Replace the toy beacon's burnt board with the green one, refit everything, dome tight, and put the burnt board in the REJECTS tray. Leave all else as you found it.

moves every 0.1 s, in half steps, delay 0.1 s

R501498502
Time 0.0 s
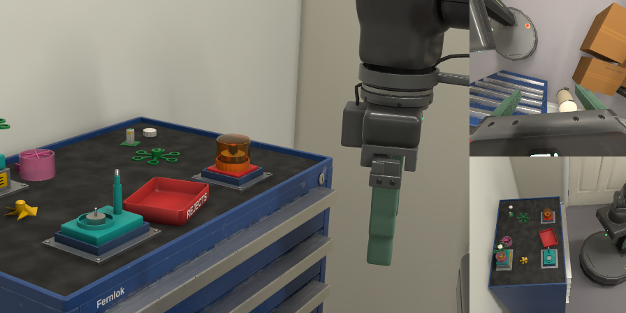C517 R535571424500600500476500403110e596477484

B504497500
B515490500
R497500507 B527482500
B532478500
R496500505 B526481500
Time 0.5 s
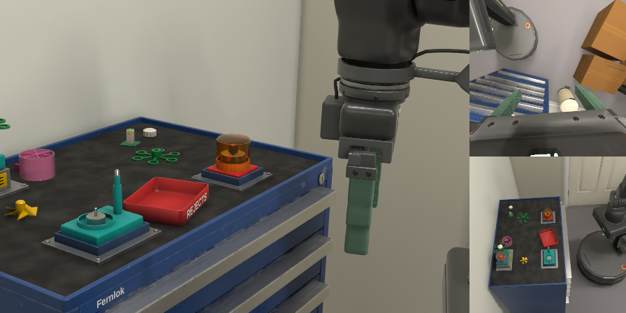C517 R527571434500600500476500403110e589477493

B513491500
hold
hold
hold
hold
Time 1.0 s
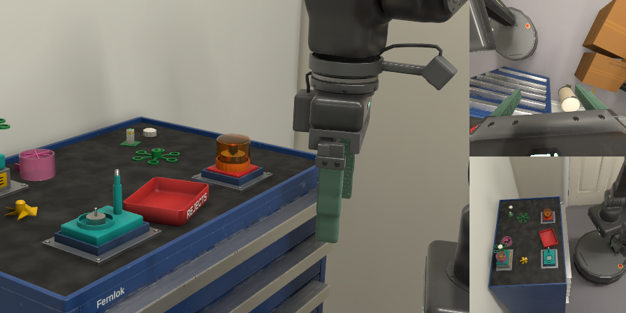C517 R525571436500600500476500403110e586477496

hold
hold
hold
R496488529500510500460
R489480558500524500460
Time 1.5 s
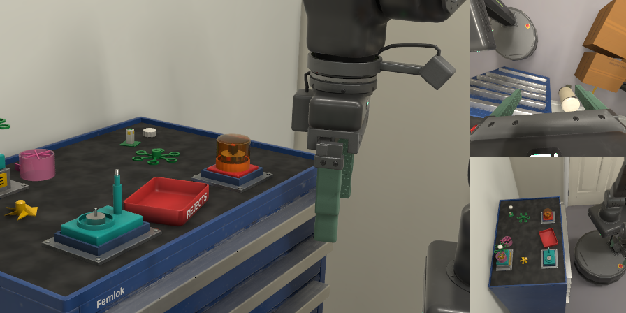C517 R524571438500600501473501404110e587476497

R485488585500542500460
R482500602500560500500
R479506611500570500460
R479510611500574500500
R481512610501576502500
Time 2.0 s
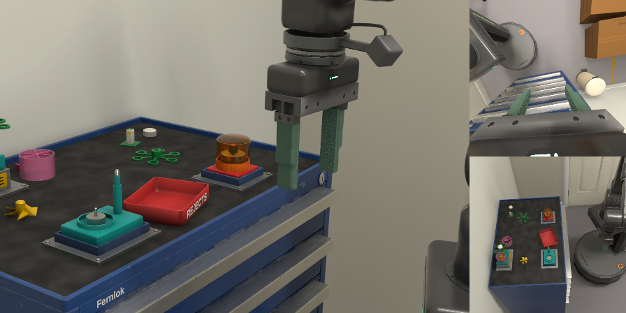C517 R519570465501600499426500433070e592474509

R479512611503578501500
R478512609502578499500
R478512609500578500500
R479510611501578502500
R479510611503578501500
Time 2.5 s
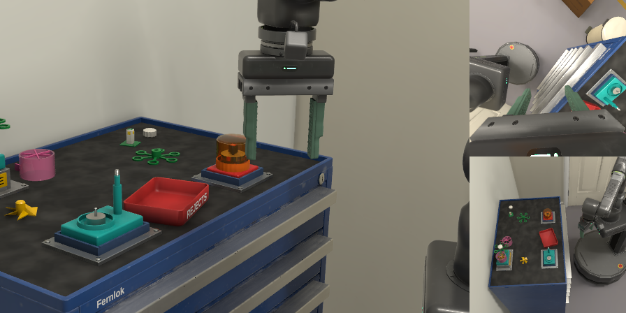C517 R514574495500600499400500501068e594474515

R478512609503578501500
R478512609503576501500
R478510609501576502500
R478510609500578500500
R478512609502578499500
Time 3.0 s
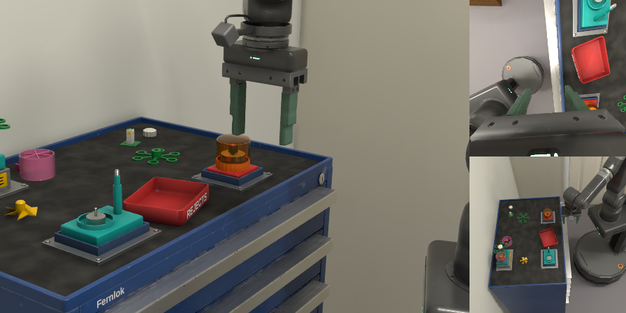C517 R508577525500600499427501568068e589474517

R476512611503578501500
R476512611503578501500
R478512609503576501500
R478512609503572501500
R480514603500564500500
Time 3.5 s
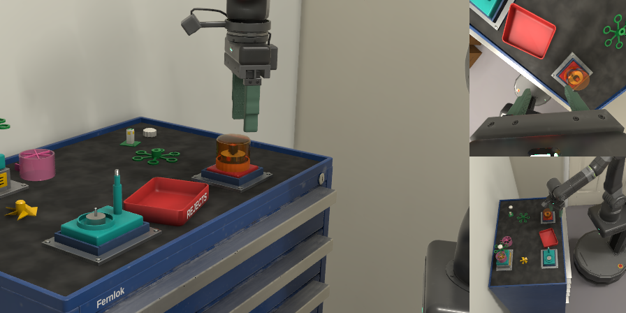C517 R503580555500600499491501600068e577476523

R484518583500546500500
R489518558503528501500
R494510531503512501500
hold
hold
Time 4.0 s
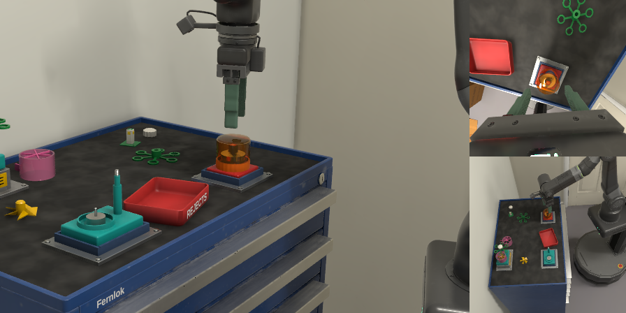C517 R500584569500600499516501599068e570479529

hold
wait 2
R502498496
R502498496500502500500
hold
R502498499500500500500
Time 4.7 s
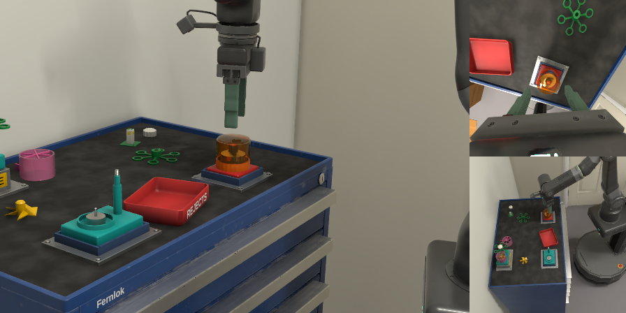C517 R500584569500600500516500599068e570479529

hold
R500504500
R499534503
R501564504500502500500
R499570503
R500556500500502500500
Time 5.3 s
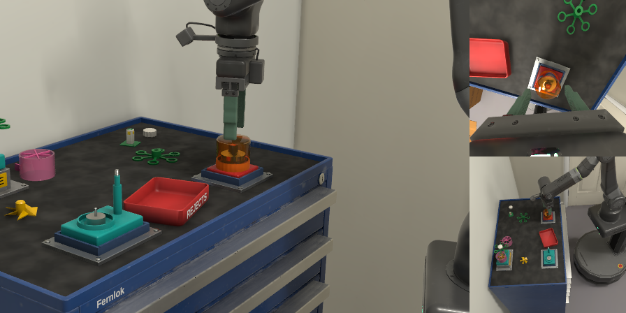C517 R500591569500600500517500599068e566480530

R503532498
hold
hold
R502498499501500502460
R500498500501500502460
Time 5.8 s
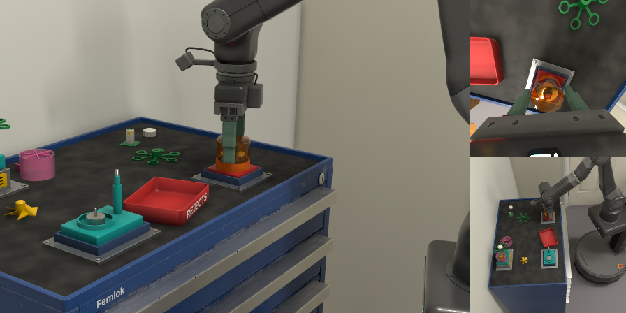C517 R500599569500600500518500598068e561482532

R502498499500500500460
hold
hold
R503500501500500500460
R503500501500500500490
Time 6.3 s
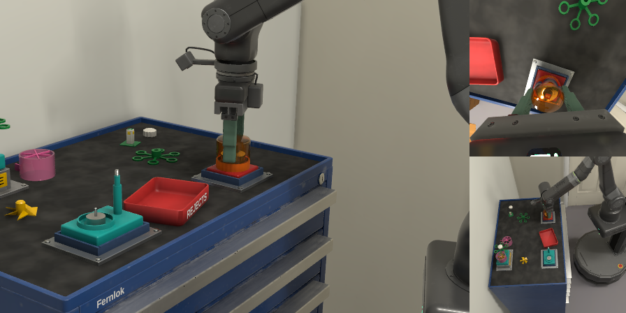C517 R500599569500600500518500598056e561482532

R502500499500500500490
R502500499500500500490
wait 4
R502500499500480500500
R502500499500454500500
R503500501500424500500
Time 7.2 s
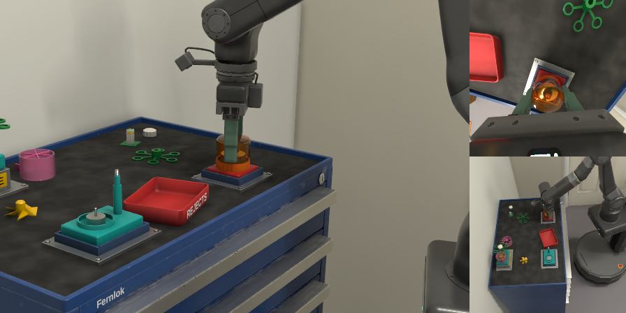C517 R500599569500600500502500600056e561482532

R503500501500402500500
R503500501500392500500
R503498501500390500500
R503498501500390500500
R501500502500392500500
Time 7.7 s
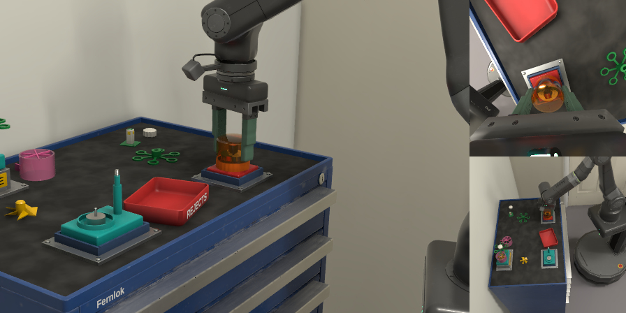C517 R500599569500600499417500556056e562482532

R501500502500392500500
R501500502500390500500
R501500502501390502500
R500500500503392501500
R500500500502392499500
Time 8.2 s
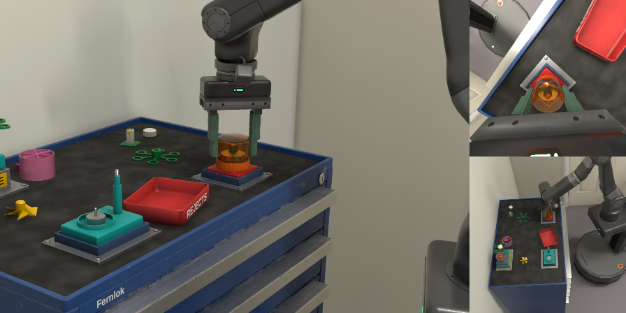C517 R500599569500600500409500458056e561482532

R501498502500392500500
R501500502500392500500
R500500500501390502500
R500500500501390502500
R500500500500392500500
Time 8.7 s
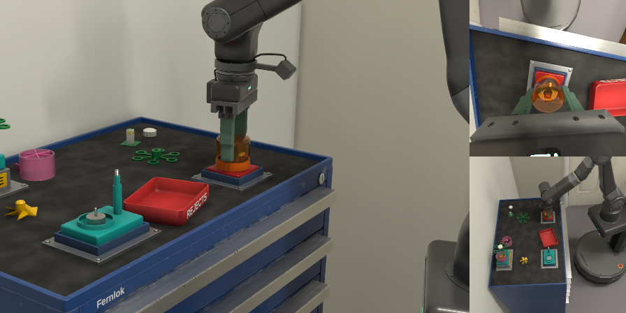C517 R500598569500600500490500400056e562482532

R500500500500392500500
R500500500501392502500
R502500499501392502500
R502500499500390500500
R502500499500390500500
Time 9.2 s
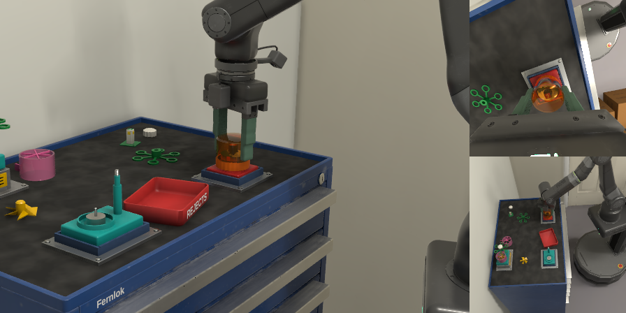C517 R500598569500600500574500433056e562482531

R500500500500392500500
R502500499500392500500
R502500499500392500500
R502500499500392500500
R502500499500390500500
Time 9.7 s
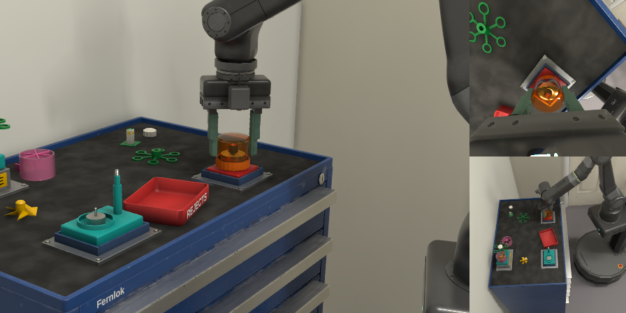C517 R500598569500600500596500529056e562482531

R502500499500392500500
R502500499500400500510
R502500499500438500509
R502500499500478500500
hold
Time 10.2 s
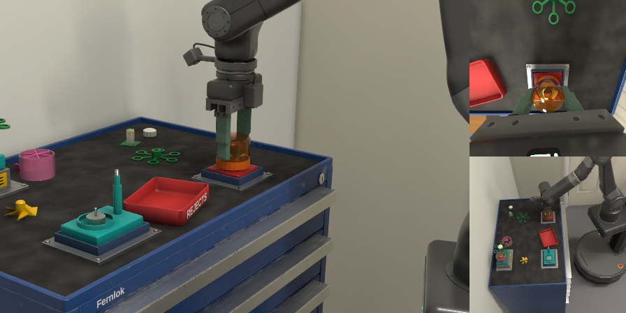C517 R500598569500600500546500589057e562482531

hold
hold
R503498501500506500500
R503498501500534500500
R502498499500564500500
